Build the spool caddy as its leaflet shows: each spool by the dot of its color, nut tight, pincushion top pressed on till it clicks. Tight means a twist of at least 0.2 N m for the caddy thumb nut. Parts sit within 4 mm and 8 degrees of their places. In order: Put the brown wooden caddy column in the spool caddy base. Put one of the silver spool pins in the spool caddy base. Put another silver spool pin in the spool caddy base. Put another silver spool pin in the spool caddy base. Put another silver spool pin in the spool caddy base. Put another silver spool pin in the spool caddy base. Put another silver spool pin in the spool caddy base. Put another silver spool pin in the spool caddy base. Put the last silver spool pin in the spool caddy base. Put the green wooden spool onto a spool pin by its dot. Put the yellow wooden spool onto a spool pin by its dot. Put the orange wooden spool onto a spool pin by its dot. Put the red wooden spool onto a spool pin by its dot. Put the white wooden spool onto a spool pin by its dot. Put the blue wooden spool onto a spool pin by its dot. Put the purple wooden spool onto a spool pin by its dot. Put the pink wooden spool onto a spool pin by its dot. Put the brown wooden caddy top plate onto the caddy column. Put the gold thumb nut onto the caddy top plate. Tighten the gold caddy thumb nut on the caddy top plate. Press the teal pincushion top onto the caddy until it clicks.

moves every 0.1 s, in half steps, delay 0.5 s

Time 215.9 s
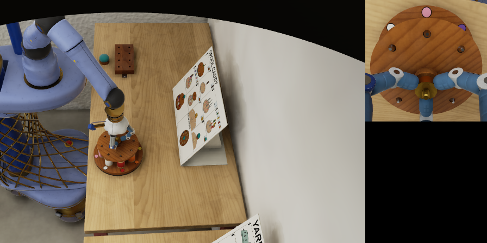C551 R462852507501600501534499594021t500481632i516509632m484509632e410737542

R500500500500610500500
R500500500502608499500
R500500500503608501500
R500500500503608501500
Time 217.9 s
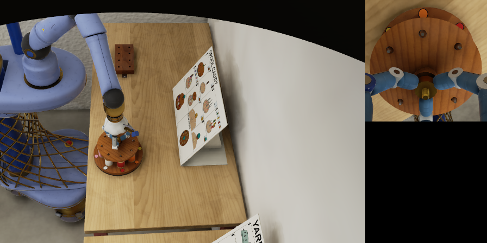C551 R462852507501600501411501455021t500481632i516509632m484509632e431740564

R499500498500600500500t500503498i495498497m505497497
R499500498500566500500t500501499i498499499m502499499
R499500498501528502500t500499500i501500500m499500500
R498500501501504502500t500498500
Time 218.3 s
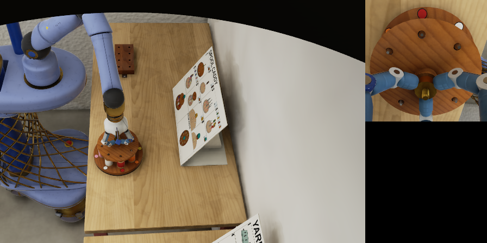C551 R462852507501600500406501533021t500481632i516509632m484509632e437743569

R497500499500488500500t500498500i502500500m499500500
R500500500500452500500t500497500i502501500m498501500
R500500500500414500500t500497500i503501500
R500500500500394500500m498502499
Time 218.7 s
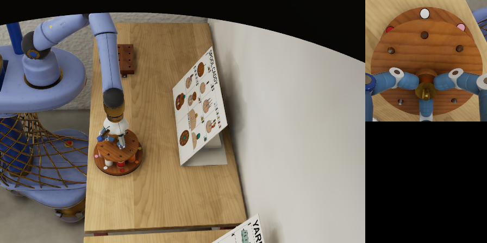C551 R462852507501600500453500588022t500481632i516510632m483510632e441747574

R500500500500390500500m499501500
R500500500500392500500i501501500
R500498500497392499500
R500498500497392499500
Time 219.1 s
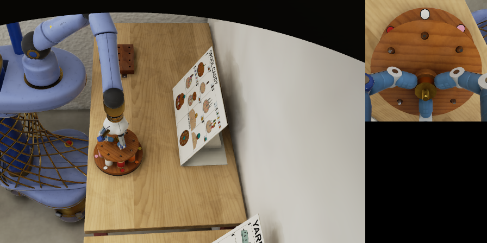C551 R462852507501600500446500584027t500478632i518510632m481510633e441747573

R500500500500392500500
R500500500500390500500
R500500500500392500500
R500498500500392500500
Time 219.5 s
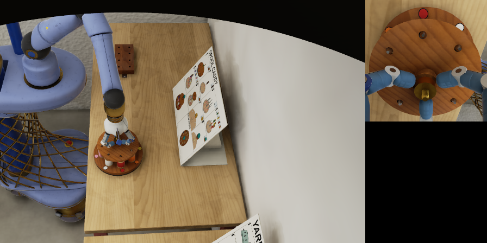C551 R462852507500600501402500521031t500476632i520511632m479512632e436743568

R500500500500394500500
R500500500499394498500
R500498500499390498500
R500498500500392500500
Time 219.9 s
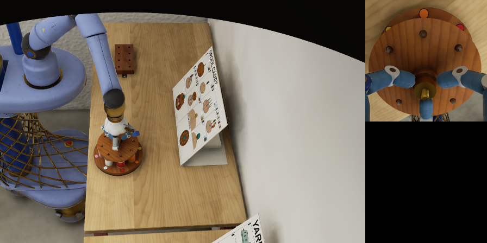C551 R462852507500600500412501452031t500476632i520512632m479512632e430739563

R500500500498392501500
R500500500498392501500
R498500501500392500500
R500500500500392500500
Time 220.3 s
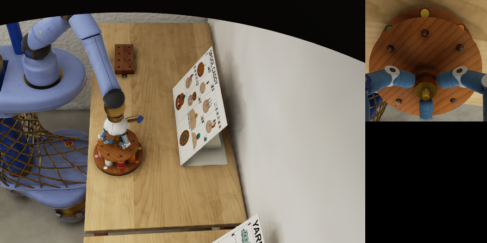C551 R462852507501600500483500401031t500476632i520512632m479512632e425737558

R500500500500394500500
R500500500500392500500
R500500500499392498500
R500500500499392498500
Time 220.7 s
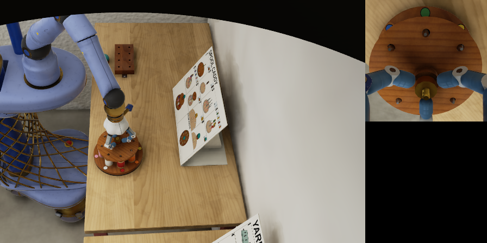C551 R462852507500600500559500419031t500476632i520512632m479512632e421736554

R500498500498392501500
R500500500498392501500
R501500502499390498500
R500500500499390498500
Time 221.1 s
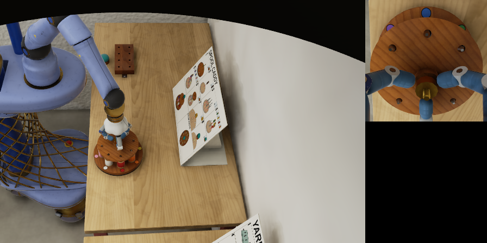C551 R462852507500600501599500485031t500476632i520512632m479512632e417736549

R500498500498392501500
R500500500498392501500
R500500500499392498500
R498500501499392498500
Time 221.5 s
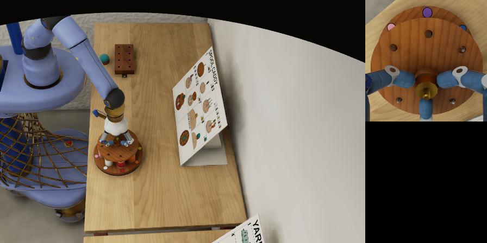C551 R462852507500600500585500553031t500476632i520512632m479512632e413736544

R499500503499392498500t500503500i498499500m502499500
R500500500497392499500t500505500i496498500m504498500
R500500500498400501500t500505500m504498500e476512470
R500500500500438500500t500504500i496498500m504498500
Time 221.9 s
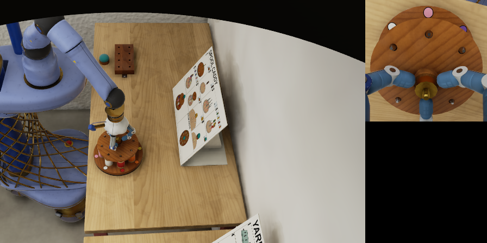C551 R462852507500600500511500599031t500476632i520512632m479512632e409737540

Rt500500499i499499499m502499499
R499500503500496500500t500502498i496497497m504497497
R498500501500500500500m504497496
R500498500t500504498i494496497m505497497
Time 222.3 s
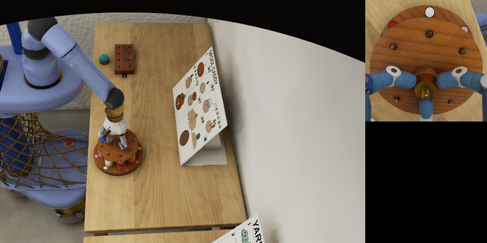C551 R462852507501600500436501577028t500479632i519511632m481511632e404739535

R500498500500508500500t500504498
R500498500500544500500m505498498
R500498500502584499500t500504498
R500500500502606499500t500505498m506497497
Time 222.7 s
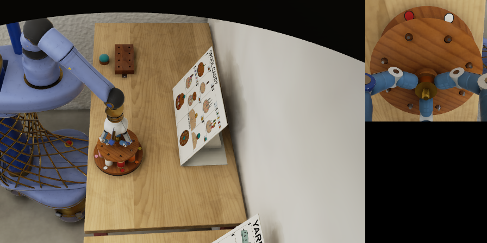C551 R462852507501600500417500556024t500480633i517510633m483510633e402740532

R500500500501610502500t500505497i493497496m506496496
R500498500501610502500t500505497m507495495
R500498500503610501500m507496496
R500500500503608501500i493496496
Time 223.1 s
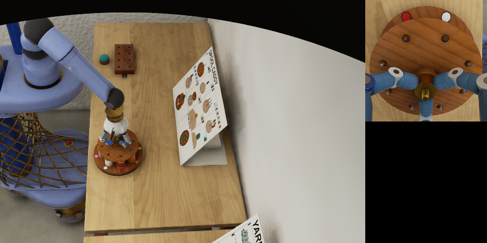C551 R462852507501600500425500566022t500480632i516509632m484509632e403740533

R500500500501608502500
R500498500501608502500
R500498500500608500500
R500500500500610500500
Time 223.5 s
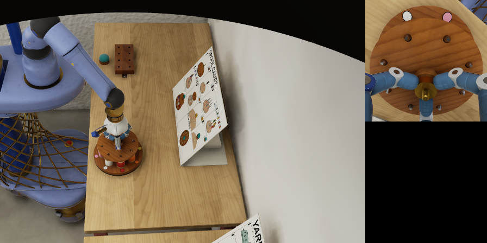C551 R462852507501600500484500599022t500481632i516509632m484509632e407738538

R500500500502610499500
R500498500503608501500
R498498501503608501500
R498500501501608502500
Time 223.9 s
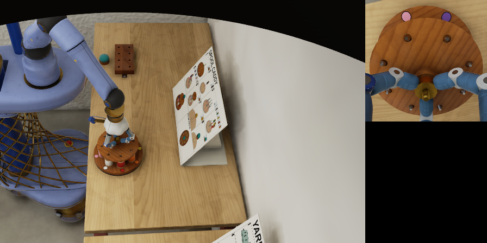C551 R462852507501600501567499574021t500481632i516509632m484510632e412737543

R499500498500610500500
R500500500500608500500
R500498500500610500500
R500500500502610499500
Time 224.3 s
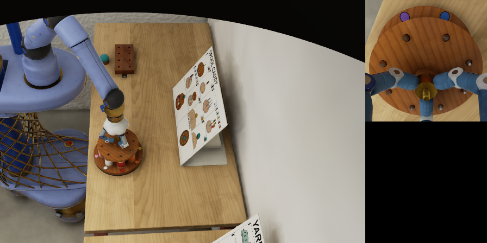C551 R462852507501600501599499513021t500481632i516509632m484510632e416736547

R500500500502608499500t500505498i492496495m506495496
R500498500503608501500
R500500500501608502500
R498500501500608500500
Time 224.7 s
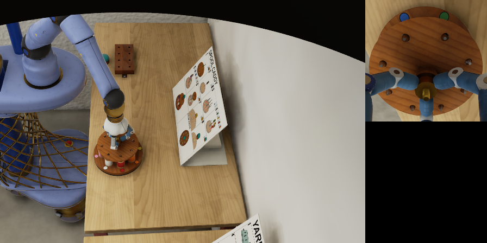C551 R462852507501600500572500430021t500481632i516509632m484510632e420736552

R498500501500610500500e514506520
R499500498500608500500
R499498498500608500500
R500500500500608500500
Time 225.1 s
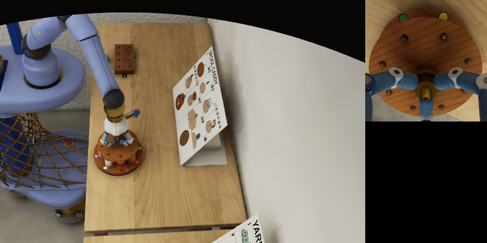C551 R462852507501600501499501400021t500481632i516509632m484509632e425737556

R500500500502608499500
R500500500502608499500
R499500498501608502500
R499500498501608502500
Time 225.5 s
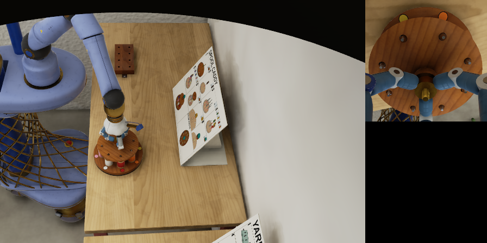C551 R462852507501600501428501431021t500481632i516509632m484509632e428739561

R500500500500608500500
R499500498500608500500
R499500498500600500500t500504498i495497497m505497497
R499500498500568500500t500501499i498499499m502499499
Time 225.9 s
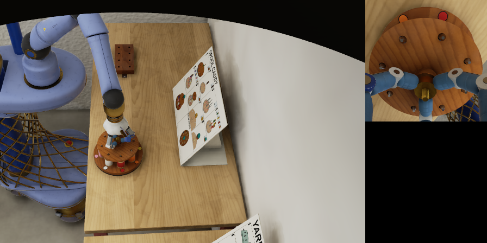C551 R462852507501600501400501494021t500481632i516509632m484509632e433741566

R499500498500528500500t500499500i501500500m499500500
Rt500498500i501500500m499500500
R500500500501490502500t500498500i502501500m499500500
R500500500500452500500t500497500i502501500m498500500
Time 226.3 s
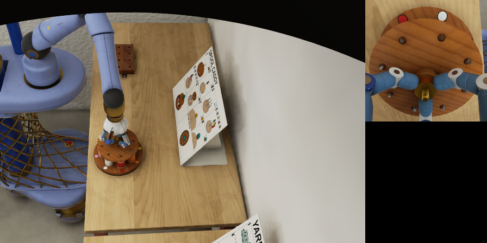C551 R462852507501600500433500574021t500481632i516509632m483509632e439745571

R500500500500412500500t500497500i503501500m498501500
R498500501500394500500i502501500
R500498500500390500500
R500498500498392501500
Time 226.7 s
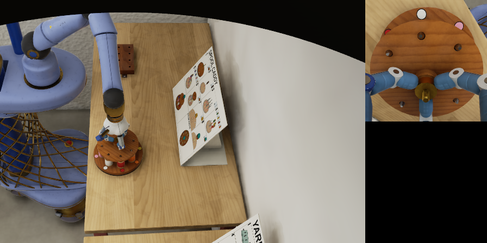C551 R462852507501600500458501591024t500480632i517510632m482510632e441747573

R500500500498392501500i501500500
R500500500500390500500m500501500
R500498500500392500500
R500498500499392498500
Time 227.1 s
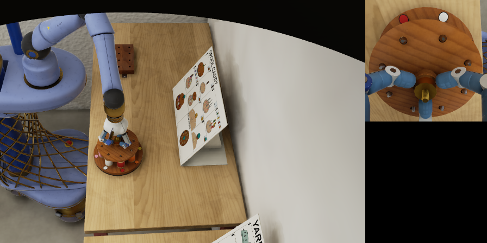C551 R462852507501600500418500557030t500477632i519511632m480511633e437744570

R500500500499394498500
R500500500500392500500
R500500500500390500500
R500498500500392500500
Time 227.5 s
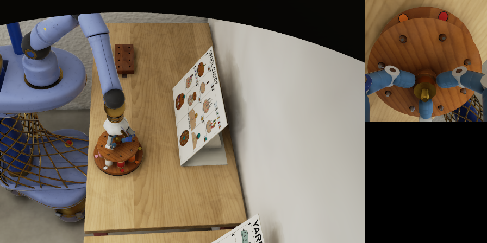C551 R462853507500600500402500481031t500476632i520512632m480511633e432741565

R500498500498392501500
R500500500498392501500
R500500500500390500500
R500500500500390500500
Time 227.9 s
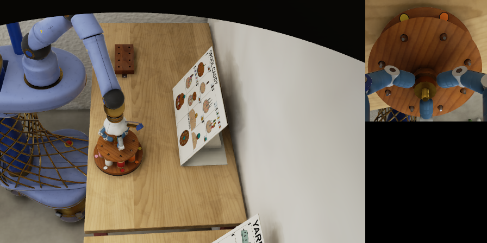C551 R462852507501600500446501416031t500476632i520512632m480512633e427738560

R500500500500392500500
R501500502500392500500
R500500500499392498500
R500500500499390498500
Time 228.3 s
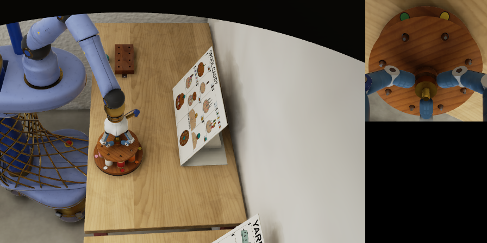C551 R462852507500600500522500402031t500476632i520512632m480512633e423737555

R500500500500392500500
R500500500498392501500
R500500500498394501500
R500498500500392500500
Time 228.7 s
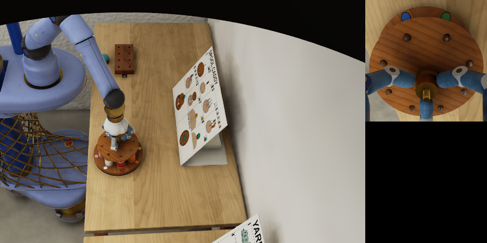C551 R462852507500600500585500448031t500476632i520512632m480512633e419736551

R500498500499392498500
R500500500499392498500
R499500503497392499500
R500500500498392501500
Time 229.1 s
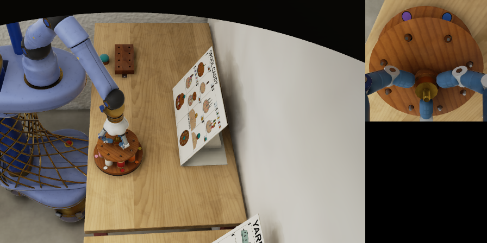C551 R462852507501600500597499526031t500476632i520512632m480512633e414736546

R500500500500390500500
R500500500500392500500
R500500500499392498500t500503500i498499500m502498500
R500498500499392498500t500505500i496498500m504497500
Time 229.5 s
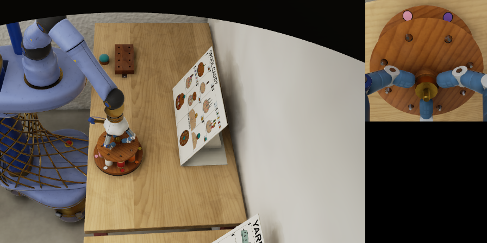C551 R462852507501600500549499587031t500476632i520512632m480512633e410737541

R498500501499400498500t500505500i496498500e473512469
R500500500499436498500t500504500i496498500m504498500
Rt500500499i498499498m502499498
R501500502500496500500t500502497i496497496m506498496
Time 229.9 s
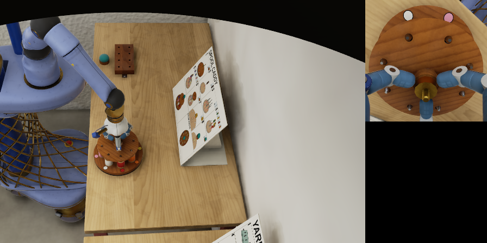C551 R462852507500600501471499596031t500476632i520512632m480512633e406738536

Rt500504496i493495494m508496494
Ri494496496m507497496
R500498500t500505498i493495496m507496496
hold
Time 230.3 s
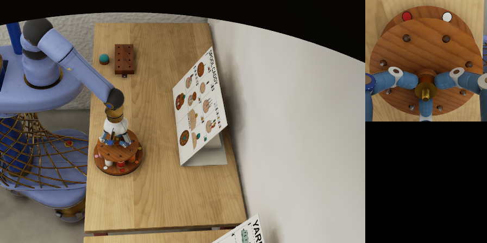C551 R462852507501600501418500558024t500480633i517510633m482510633e401741531

R500496500
hold
R500496500
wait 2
R500498500500544500500
R500498500501590502500
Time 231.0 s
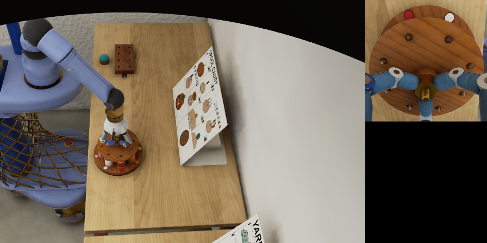C551 R462852507501600501417500556022t500481632i517509632m484509632e401741531

R500496500501608502500
R499496498500608500500
R499498498500608500500
R500498500503608501500
R500498500503610501500
R499498498501608502500
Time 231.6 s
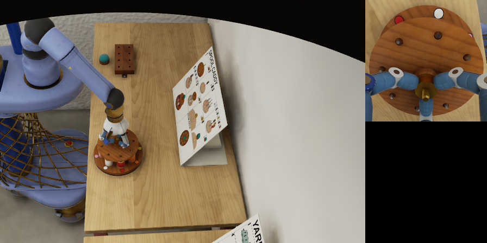C551 R462852507501600501431500573022t500481632i517509632m484509632e403740533

R499498498501608502500
R500498500502610499500
R498498501502610499500
R498498501501610502500e514498518
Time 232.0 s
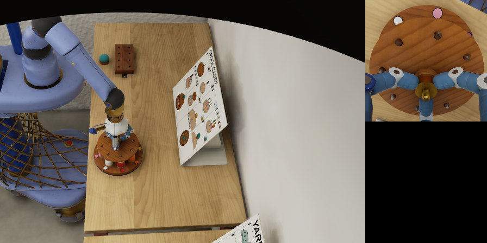C551 R462852507501600500514499599022t500481632i517509632m484509632e408738539

R500498500501608502500
R499498498502608499500
R500498500502608499500
R500498500502610499500
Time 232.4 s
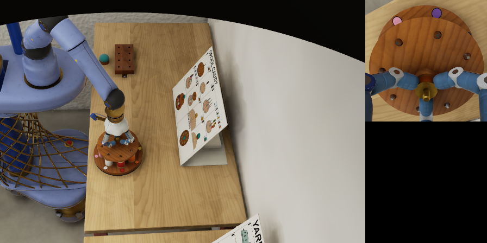C551 R462852507501600500581499559022t500481632i517509632m484509632e412737543

R500498500501608502500
R500498500501608502500
R500498500500608500500
R500498500500608500500
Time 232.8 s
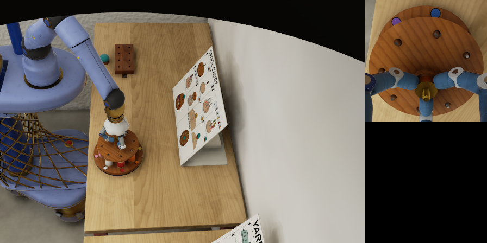C551 R462852507501600500599499484022t500481632i517509632m484509632e416736547

R500498500500610500500
R500498500502608499500
R500498500502608499500
R500498500500608500500
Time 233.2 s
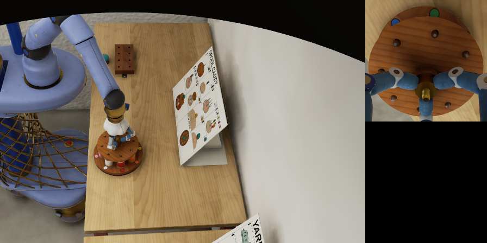C551 R462853507500600501556500417022t500481632i517509632m484509632e420737552

R500498500500608500500
R499498498500608500500
R501498497501608502500i492497495m506495496
R501498497501608502500
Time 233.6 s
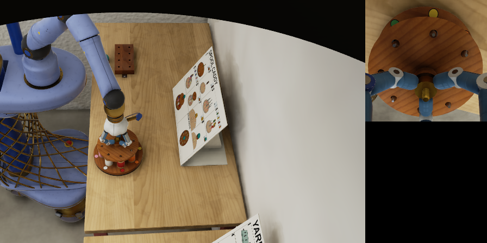C551 R462853507501600501479501402022t500481632i517509632m484509632e425737556

R499498498500608500500
R499498498500608500500
R499498498500610500500
R499498498502610499500
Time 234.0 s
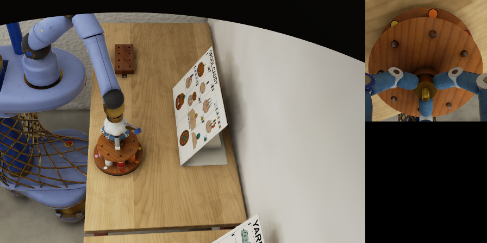C551 R462853507501600500415501447022t500481632i517509632m484509632e429739561

R500498500502610499500
R500500500501600502500t500505497i493499497m506491495
R499500498501562502500
R500500500500492500500i492501497m504488495
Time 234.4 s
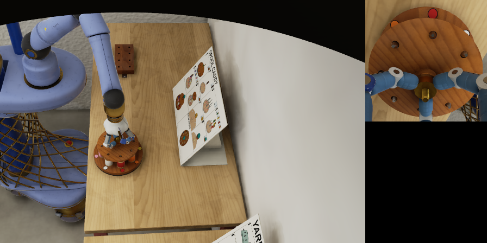C551 R462853507501600500403501523022t500481632i516509632m484509632e434742567

hold
Rm503487494
hold
Ri493501497
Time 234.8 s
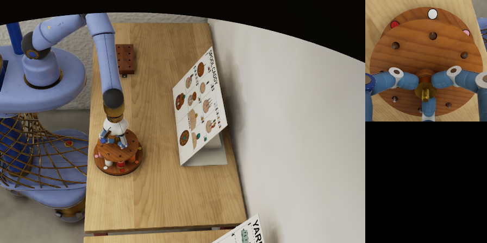C551 R462852507501600500447500585022t500481632i517506631m485513632e440746572

Ri492501496m506486493
R503500501500502500500t500510494i486498492m512484488
R503500501500504500500t500514491i482495488m516481484
R503500501500512500500m516481483
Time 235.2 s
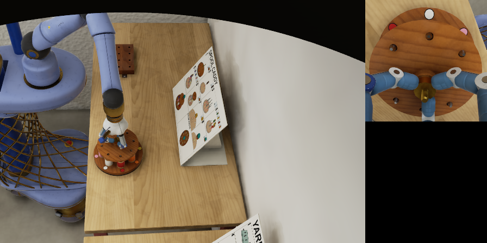C551 R462852507501600500444500583022t500481632i516507631m484513633e439746572

R503500501500522500500
R503500501500528500500m516480483
R502500499501532502500i481496488e514514511
R502500499501532502500e520520517
R500500500500530500500e533536530
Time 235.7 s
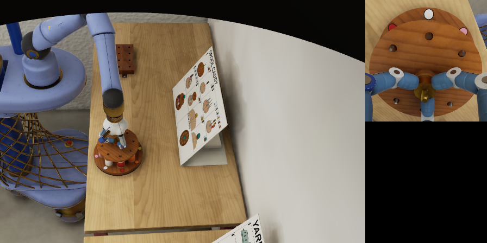C551 R462852507501600500446501584021t500481632i515507631m484512633e439746572

R500502500502532499500e552564545
R500502500501532502500i481498488m515479482e564590550
R502500499500520500500e546574537
R502500499500508500500
